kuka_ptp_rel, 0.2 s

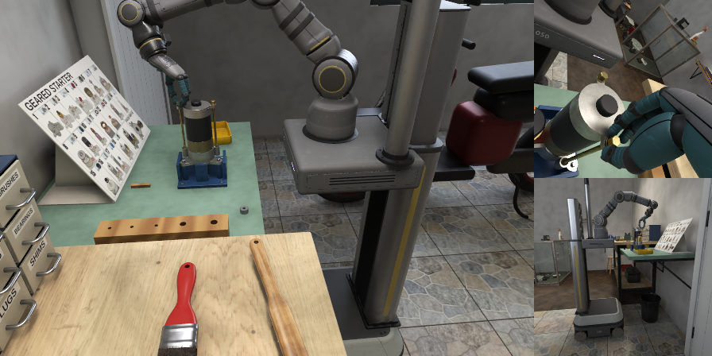R joints 23 37 24 73 10 100 -137, 454 3 1043, 1 0 -100, -73 68 0, 12, tips 14 26 105, 20 49 105, 5 52 105. Torso joints 578. Base. Camera 323 920 1379, -8 -84 -53, -100 10 0

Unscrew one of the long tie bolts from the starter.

PTP_REL {A1 0.21, A2 -0.22, A3 0.02, A4 0.31, A5 0.33, A6 -0.36, A7 0.65}
GRIP(14.1)
SET_index({index_x 0.3, index_y 1.3, index_z 0.1})
SET_middle({middle_x 0.0, middle_y -1.8, middle_z -0.5})
